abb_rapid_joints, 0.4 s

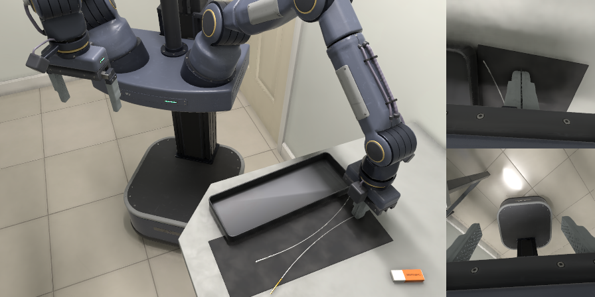R joints -29 34 10 83 -22 77 45, 445 5 241, 0 0 -100, 0 -100 0, 110. L joints 42 43 -9 69 -9 54 -91, 417 605 14, 0 0 -100, 75 66 0, 0. Torso joints 492. Camera 957 432 731, -66 -18 -73, -26 97 0
T_ROB_R: MoveAbsJ [-28.7,34.5,9.6,82.6,-21.9,76.9,44.8], vmax, fine, tool0;
T_ROB_R: g_MoveTo 110.0;
T_ROB_L: MoveAbsJ [41.9,43.0,-8.9,68.6,-9.3,54.1,-91.5], vmax, fine, tool0;
T_ROB_L: g_MoveTo 0.0;
Set_torso [491.6];

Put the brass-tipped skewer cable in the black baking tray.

T_ROB_R: MoveAbsJ [-28.7,34.4,9.6,82.7,-21.8,76.9,44.8], vmax, fine, tool0;
T_ROB_L: MoveAbsJ [40.0,39.1,-9.5,68.4,-8.9,58.2,-88.0], vmax, fine, tool0;
T_ROB_L: g_MoveTo 0.3;
